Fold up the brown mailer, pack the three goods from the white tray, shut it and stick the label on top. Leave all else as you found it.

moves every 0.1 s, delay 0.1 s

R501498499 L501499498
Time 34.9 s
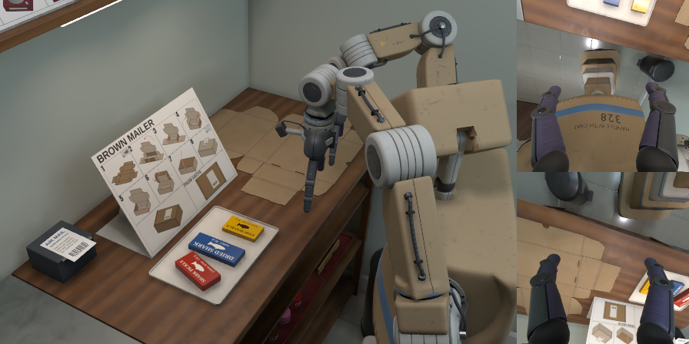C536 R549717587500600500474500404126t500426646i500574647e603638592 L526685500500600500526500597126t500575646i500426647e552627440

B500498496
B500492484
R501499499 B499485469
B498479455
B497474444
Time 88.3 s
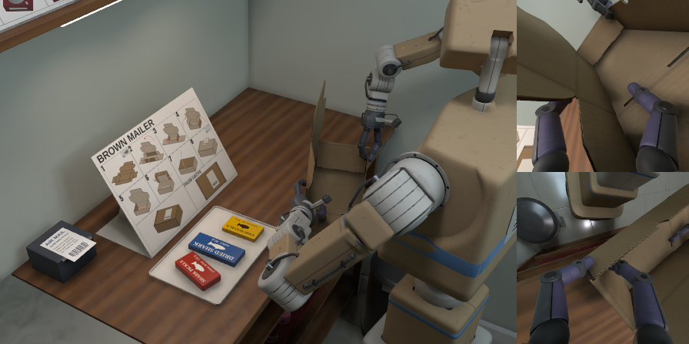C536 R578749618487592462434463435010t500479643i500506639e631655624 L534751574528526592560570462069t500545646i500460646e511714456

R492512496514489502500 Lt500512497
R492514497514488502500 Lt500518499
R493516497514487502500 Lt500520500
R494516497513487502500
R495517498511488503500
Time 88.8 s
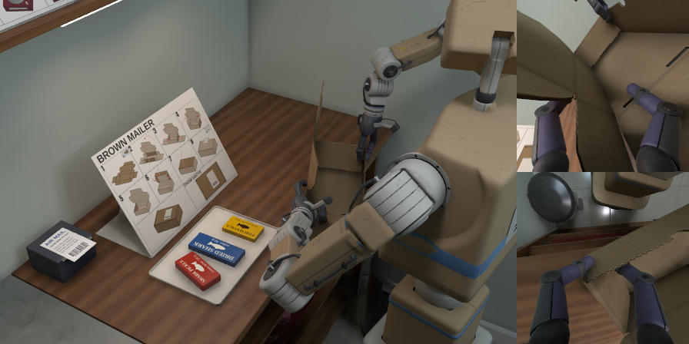C536 R575750619490598485443482420012t500480643i500509640e628651624 L534751574527526593560570463068t500545644i500460646e511714456

R496516498509489505500t500518494i500478490
R497517499508489505500t500514496i500483494
R497518501509488505500t500510498i500489498e504515502
R497518502510487505500t500506499i500495501
R498519503509487505500t500502501i500500504
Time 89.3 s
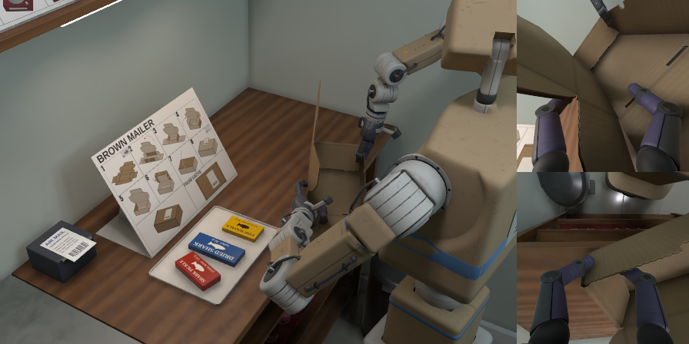C536 R574751619484599501449493414014t500480643i500511640e630652624 L534751574527525593561570463069t500547644i500461646e511714456

R497519504508488504500t500499501i500503504
R497516503506492504500 Lt500504502
R497516503505493502500 Lt500507503
R498515503504494500500 Lt500506504
R499514503503494499500 Lt500511502
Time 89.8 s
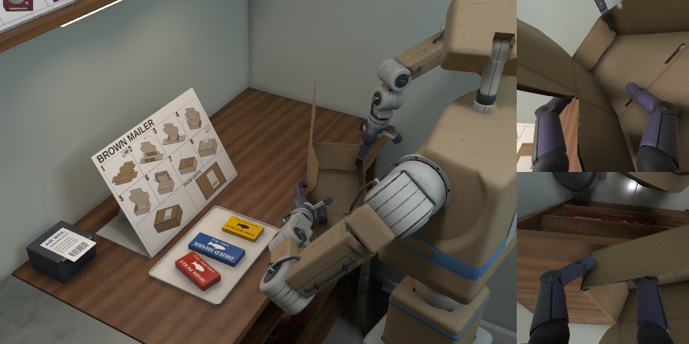C536 R574752621480597512455502411018t500481642i500516642e631653624 L534751573527526593562569463067t500544647i500461646e511714456

R500514503503494499500 Lt500518500
R500514503504495499500 Lt500524496
R500514503504495498500
hold
hold
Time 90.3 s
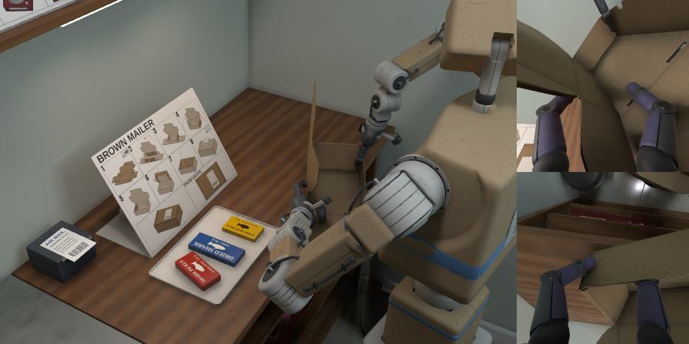C536 R574752621482597517456508411019t500481642i500517643e628653624 L533751574527526593561570463067t500547647i500463646e511714456

hold
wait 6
R498513497495496503500
R496512492489496506500
R497510493485495507500
R498505496484496508500t500503501
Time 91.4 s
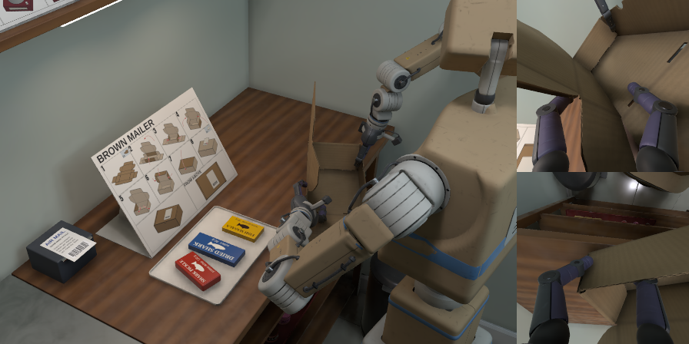C536 R573753620478597510455499410022t500476644i500514643e631654625 L533751574527526593561570463067t500547647i500463646e511714456

R498501499484497509500
R498500500485497508500
R498500499490498506500
hold
hold
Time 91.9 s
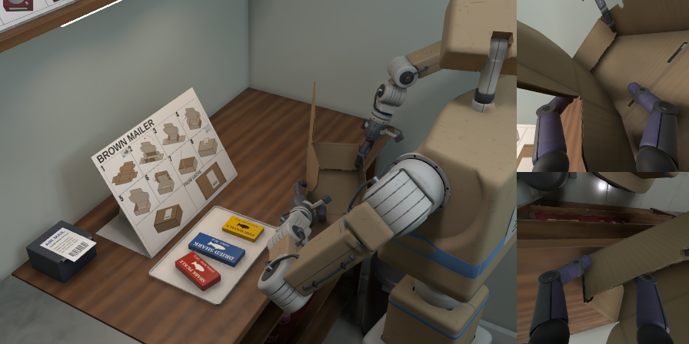C536 R573754620468594486459473413025t500474645i500516645e641658626 L533751574527526593561570462067t500547647i500463646e511714456

hold
hold
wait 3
R497502497505498499500
R497503496512498496500
R497505495515498494500e474493497
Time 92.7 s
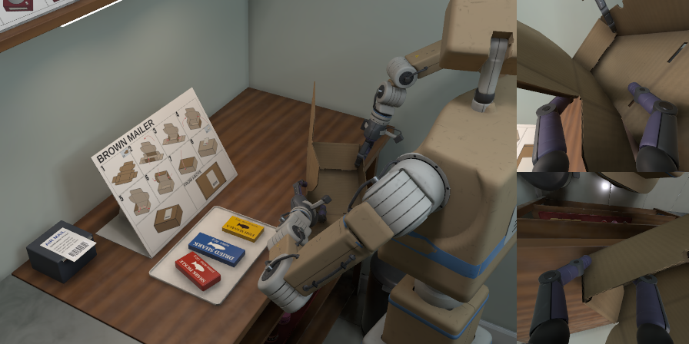C536 R573754620471595492458480411025t500474645i500516644e640657626 L533751574527526593561570462067t500547647i500463646e511714456

R497506495516498493500e469495495
R497506495516498493500e466499493
R497506495516498494500
R498505496511498497500
R498503498503498500500
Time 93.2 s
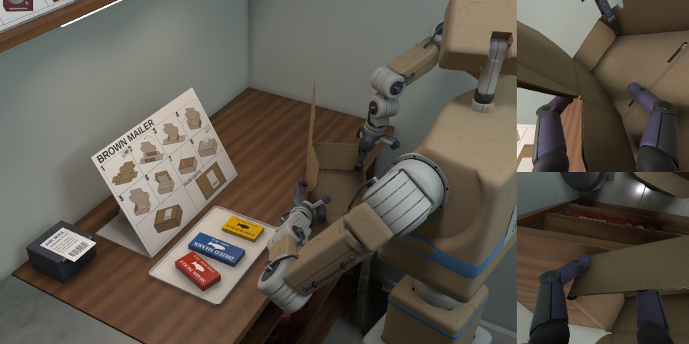C536 R573755619484597519458511410026t500473646i500515644e624654622 L533751574528526593561570462067t500547647i500463646e511714456

R499502499497498503500
R499501499494498505500
R500500500492498506500
R500499500490498506500
R500498500487498507500
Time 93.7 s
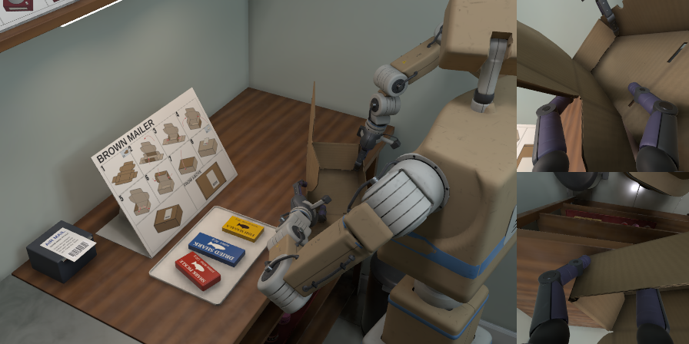C536 R573755619480597511457502410027t500473646i500516645e628655624 L533751574528526593561570462067t500547647i500463646e511714456

R500498501484498509500
R500497502483498510500
R500497502484499509500
R500498501489499507500
hold
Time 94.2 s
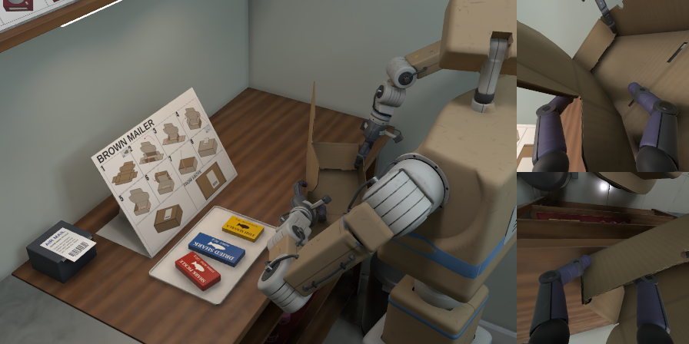C536 R573754620469594486459474413028t500474646i500518645e640658626 L533751574527526593561570462067t500547647i500463646e511714456

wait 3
R499499499
hold
hold
R498501497506499499500
R498502496513499495500e481493498
R497503495515499493500e473492496
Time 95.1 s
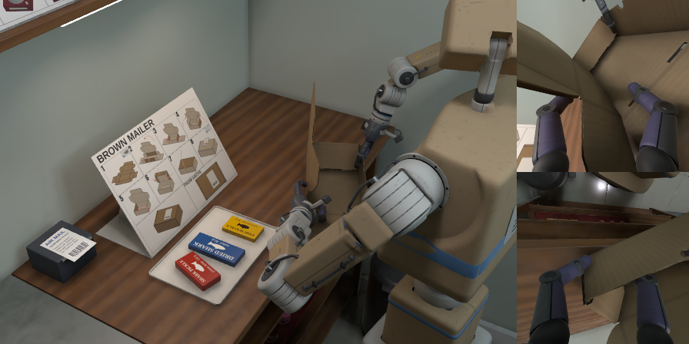C536 R573754620469595489459476412027t500474646i500518645e641658626 L533751574527526593561570462067t500547647i500463646e511714456

R497504495516499493500
R498505495517498494500
R498505496516498494500
R498503497510499496500
R499502498504499500500
